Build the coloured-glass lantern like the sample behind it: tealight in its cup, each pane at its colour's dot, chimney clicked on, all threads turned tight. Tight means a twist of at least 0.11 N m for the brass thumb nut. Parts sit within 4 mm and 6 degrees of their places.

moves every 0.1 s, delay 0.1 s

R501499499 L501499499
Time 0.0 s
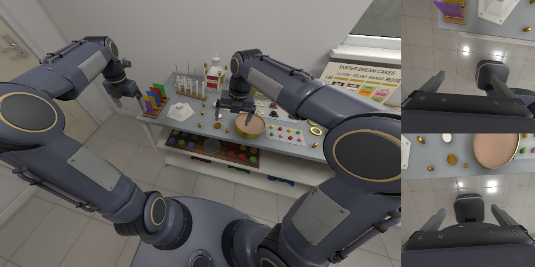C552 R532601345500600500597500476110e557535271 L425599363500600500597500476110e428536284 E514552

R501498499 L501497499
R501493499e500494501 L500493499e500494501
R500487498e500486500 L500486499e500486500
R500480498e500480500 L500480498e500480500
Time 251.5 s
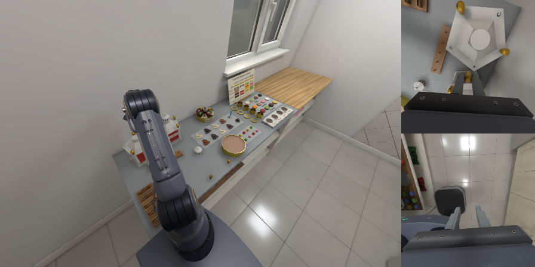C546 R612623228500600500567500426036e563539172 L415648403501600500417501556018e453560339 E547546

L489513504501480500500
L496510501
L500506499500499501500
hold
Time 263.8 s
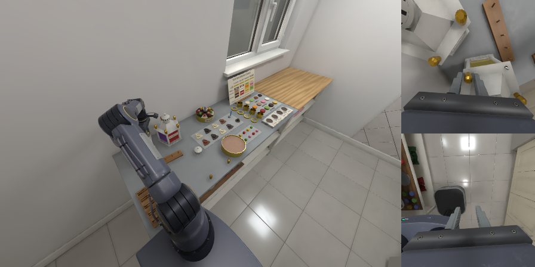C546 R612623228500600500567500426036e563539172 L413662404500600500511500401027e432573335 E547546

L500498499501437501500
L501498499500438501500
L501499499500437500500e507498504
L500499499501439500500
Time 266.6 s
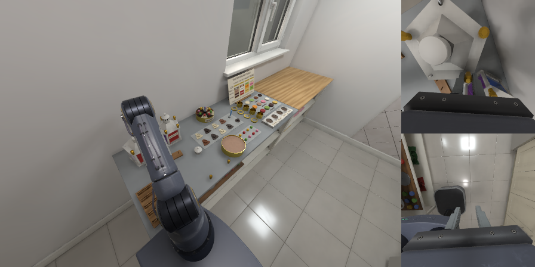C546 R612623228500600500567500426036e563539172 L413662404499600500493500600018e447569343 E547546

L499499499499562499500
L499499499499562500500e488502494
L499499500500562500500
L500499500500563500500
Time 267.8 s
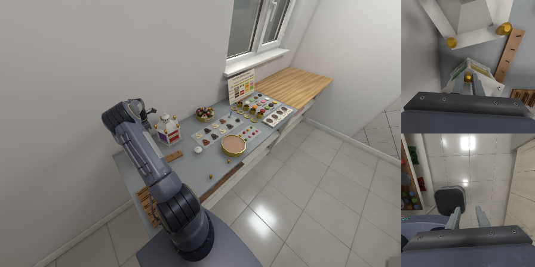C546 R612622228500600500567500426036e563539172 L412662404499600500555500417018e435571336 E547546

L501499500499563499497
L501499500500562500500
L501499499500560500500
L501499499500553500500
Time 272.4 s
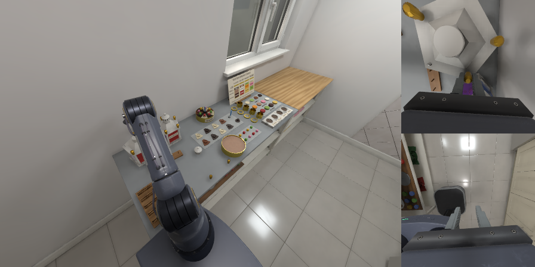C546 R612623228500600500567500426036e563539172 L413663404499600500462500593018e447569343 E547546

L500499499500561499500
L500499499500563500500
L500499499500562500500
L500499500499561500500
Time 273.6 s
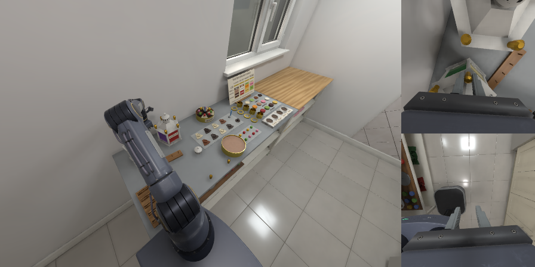C546 R612622228500600500567500426036e563539172 L412662404499600500579500439018e436571337 E547546

L501499500500563500500e488506495
L501499500500562499500
L501499499500562499500
L501500499500560499500
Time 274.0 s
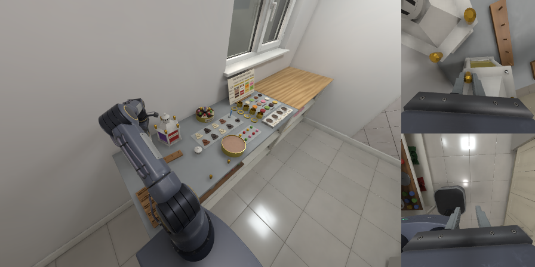C546 R612622228500600500567500426036e563539172 L412662404499600500503500400018e432573335 E547546

L501499499500552500500
L501499499500541500510
L501499499499523500509
L501499499500509500500
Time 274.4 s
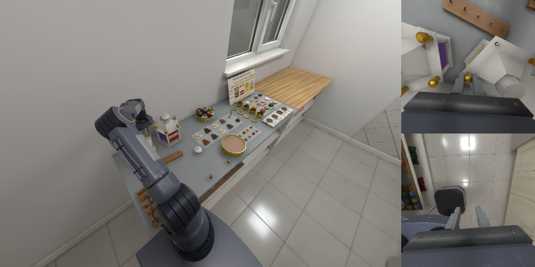C546 R612622228500600500567500426036e563539172 L413662404500600500435500424018e429574333 E547546

hold
L500499499500500500500
hold
hold
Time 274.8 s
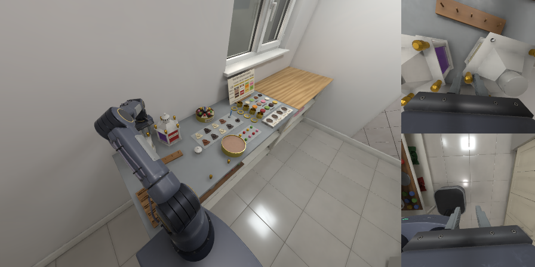C546 R612622228500600500567500426036e563539172 L413662404500600500429500430027e429575333 E547546

hold
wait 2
L500499499500485500500
L500499499500469500500
L500499499501453500500
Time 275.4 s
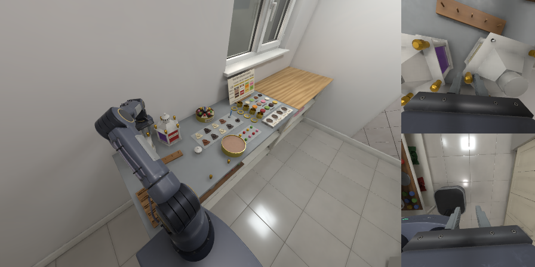C546 R612622228500600500567500426036e563539172 L413663404500600499433499426027e429575334 E547546

L500499499501444500500e506495502
L500499499500438500500
L501499499500437500500
L500499499500438501500
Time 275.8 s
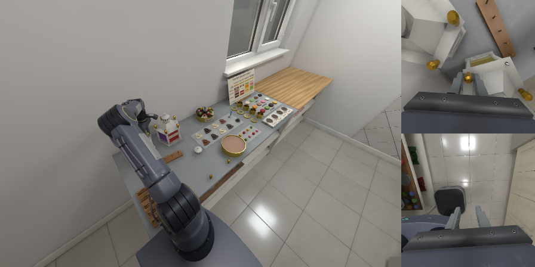C546 R612622228500600500567500426036e563539172 L413663404500600500501500400027e432573335 E547546

L501498498500438501500
L500499499501438500500
L500499499501437500500e506497503
L500499499501437500500
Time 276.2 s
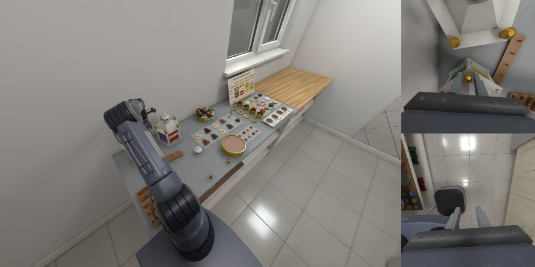C546 R612622228500600500567500426036e563539172 L413663404500600500577500436027e436571337 E547546

L501499499500438500500
L501499499500437500500
L500499499500438500500
L500498499501438500500
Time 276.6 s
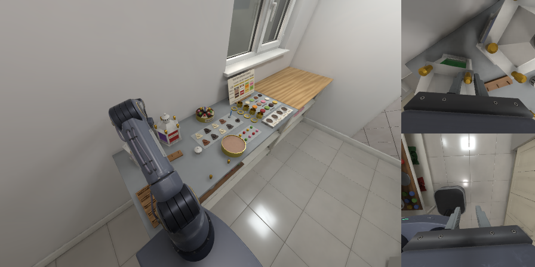C546 R612623228500600500567500426036e563539172 L413663404500600500598500520027e440570339 E547546

L500499499501437500500
L501499498500438500500
L500499499500439500500e507500504
L500499499500437500500
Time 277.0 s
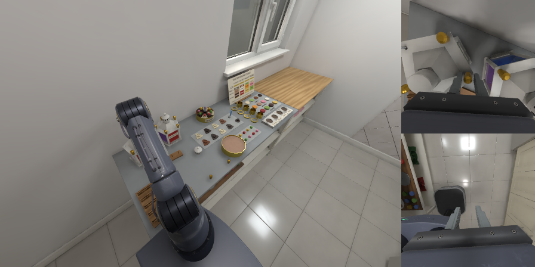C546 R612623228500600500567500426036e563539172 L413663404500600500548500588027e444569342 E547546

L500499499501438500500
L500499499501438501500
L500499499500438501500
L501499499500438500500
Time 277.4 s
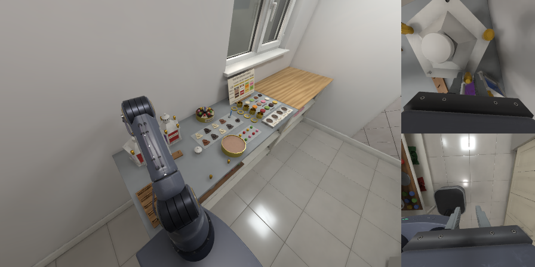C546 R612622228500600500567500426036e563539172 L412663404500600500463500593027e448569343 E547546

L500499499501439500483
L500499499501448500500
L500499498500461500500e503500502
L500499499500490500500
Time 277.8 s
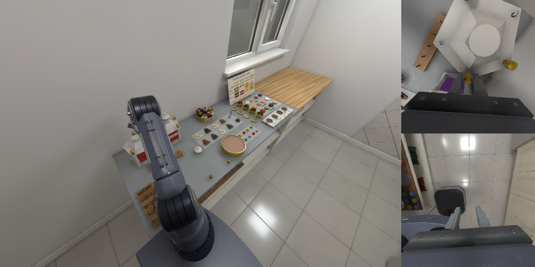C546 R612622228500600500567500426036e563539172 L412663404500600500407500536019e452569346 E547546

L500499499500520500500
L500499499500544500492
L500499499500557500500
L500499499500560500500
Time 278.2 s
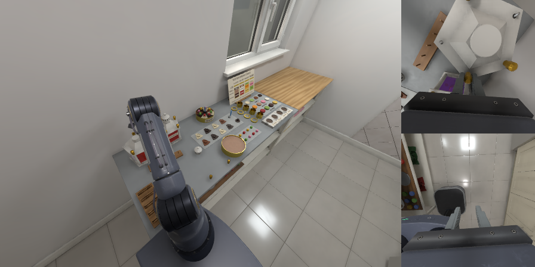C546 R612623228500600500567500426036e563539172 L412663404500600500414500551018e450569345 E547546

L500499499499562500500
L500499499499562500500
L500499499499563500500
L500499499500562500500e488501493
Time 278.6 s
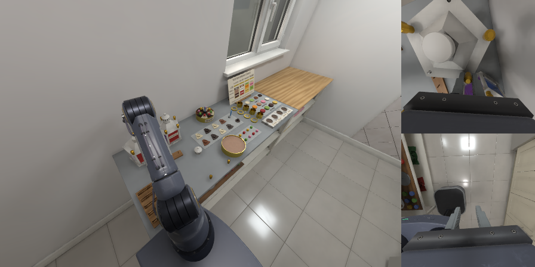C546 R612623228500600500567500426036e563539172 L413663404499600500483500598018e447569343 E547546

L500499499499562500500
L500499499499562500500
L500499499499561500500
L500499499499563500500
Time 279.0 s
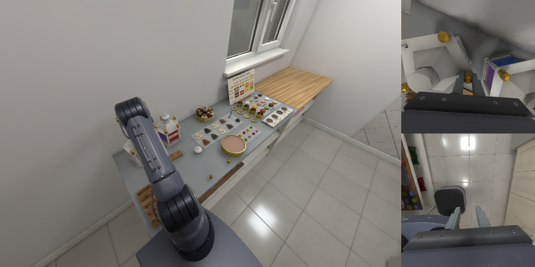C546 R612622228500600500567500426036e563539172 L413663404499600500564500577018e443569341 E547546

L500499499499563500500
L500499499499563500500
L500499500499563500500e488504494
L500498500499563500500
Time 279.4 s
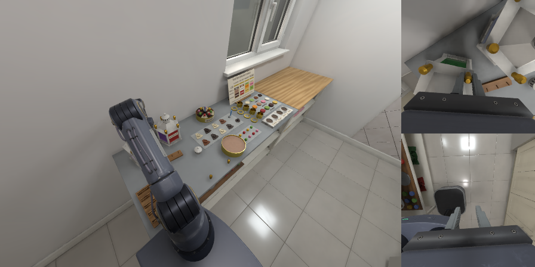C546 R612622228500600500567500426036e563539172 L413663404500600500600500500018e439570339 E547546

L500498500499562500500
L500498500500563500500
L501498500500562500500
L501498500500562499500
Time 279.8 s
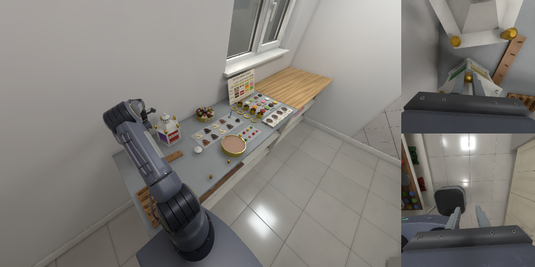C546 R612623228500600500567500426036e563539172 L412663404499600500563500422018e435572337 E547546

L501498499500562499500
L501498499500563500500e489506495
L500498499500561500500
L501498499499553500500
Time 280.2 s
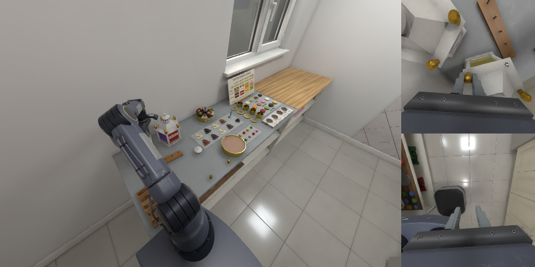C546 R612623228500600500567500426036e563539172 L413663404499600500481500402018e431573334 E547546

L500498499499541500500
L501498499500525500500
hold
L501498499500502500500
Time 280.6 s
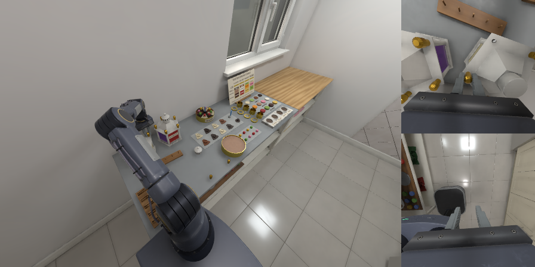C546 R612622228500600500567500426036e563539172 L412663404500600500430499428018e429575333 E547546

L501498499500501500500
hold
L501498499500501500513
hold
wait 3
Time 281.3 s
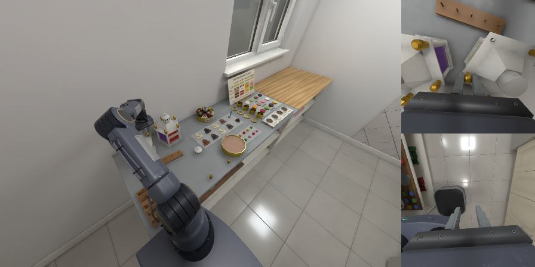C546 R612622228500600500567500426036e563539172 L413663404500600500429500430020e429575333 E547546

hold
hold
L500493499
L500485498500500500509
L502473497500499500500
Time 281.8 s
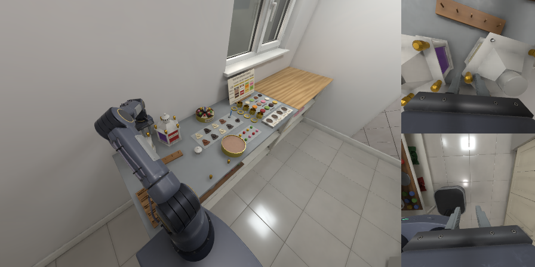C546 R612623228500600500567500426036e563539172 L413662404500600500429500430031e429575333 E547546

L507468495500498500500
L522474487500497500500
L538488477500495500500
L550501470500493500500e516468480
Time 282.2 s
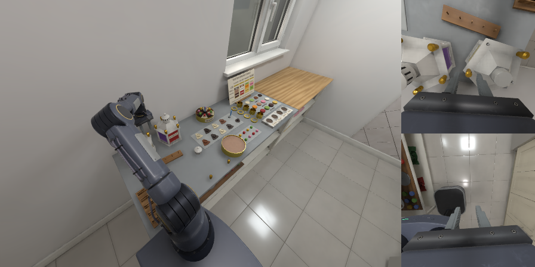C546 R612623228500600500567500426036e563539172 L416651402500600500430500428040e432567330 E547546

L555509467500491500500e517472482
L557514466500490499500
L558515465500489499500
L558515465500488500500
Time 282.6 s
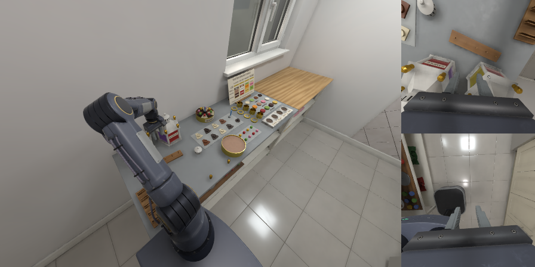C546 R612622228500600500567500426036e563539172 L437654390499600500439500421040e439555323 E547546

L558514466500488500500
L557515466500487499500
L555514467500487499500
L556515466500487499500
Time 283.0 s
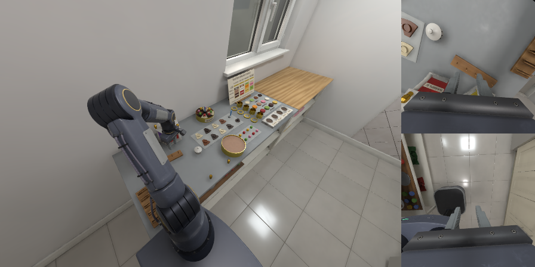C546 R612622228500600500567500426036e563539172 L458660378499600500452500412040e448548320 E547546

L557514466500488500500
L557515466499488500500
L556515467500488499500e512506519
L556515467500488499500e515509523
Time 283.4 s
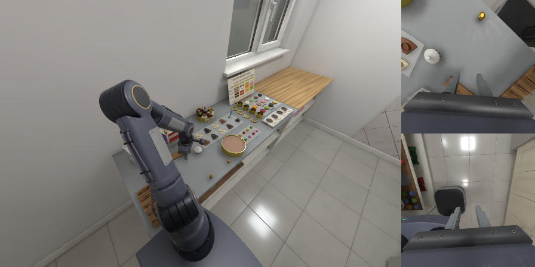C546 R612622228500600500567500426036e563539172 L481666364499600500468500405040e454547323 E547546

L555516467500489499500e521512527
L551519470500490500500e527516532
L547523472500492500500
L532524481500494499500
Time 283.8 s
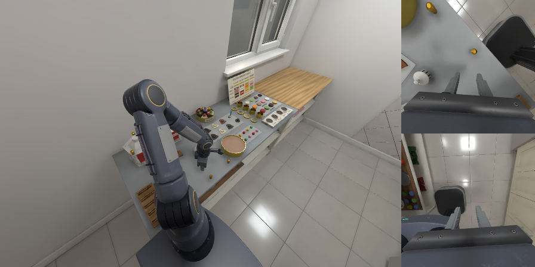C546 R612623228500600500567500426036e563539172 L506674349500600500484500401040e463552335 E547546

L518524488499496499500
L506518495
L501512498500499500500
hold
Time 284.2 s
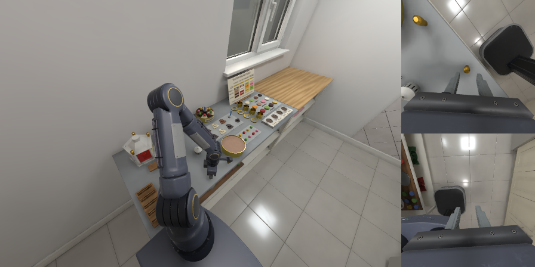C546 R612623228500600500567500426036e563539172 L515683343500600499490499401040e472559344 E547546

L499501500
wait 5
L499500500
hold
hold
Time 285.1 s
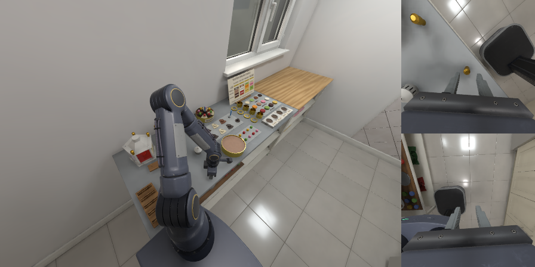C546 R612623228500600500567500426036e563539172 L515685344500600500490500400040e473560345 E547546

hold
L499504500
L499510501
L500517501
L500521501501499499500
